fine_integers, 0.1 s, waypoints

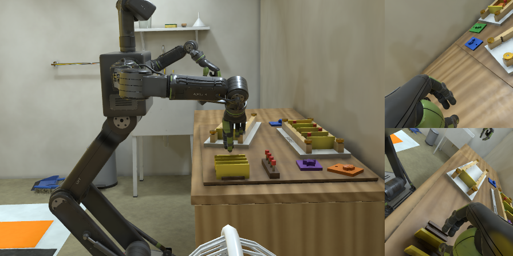R 398 -418 87, 0 0 -100, -1 100 0, 18, tips 15 30 124, 24 63 125, 7 63 125, -10 40 66, -22 39 60. L 367 462 185, 0 0 -100, -100 8 0, 16, tips 15 -31 124, 24 -62 125, 6 -62 125, -10 -40 66, -21 -39 59. Base. Camera 311 -1806 445, -2 98 -21, 100 2 -3
39764,-41807,8686,-214,31396,6,1753,1482,3047,12445,2374,6299,12484,657,6301,12498,-981,4034,6606,-2161,3945,5976,36715,46196,18516,21285,-23094,-38,1612,1486,-3103,12431,2396,-6192,12482,626,-6237,12502,-968,-3988,6639,-2145,-3925,5930,0,0,0

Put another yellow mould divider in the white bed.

39769,-41817,6844,-218,31397,32,1723,1498,3132,12445,2372,6305,12482,655,6307,12495,-984,3945,6547,-2139,3924,5918,36777,46242,18489,21284,-23091,-36,1607,1557,-3194,12428,2398,-6193,12482,624,-6236,12552,-991,-4014,6571,-2126,-3925,5933,-2,-2,1
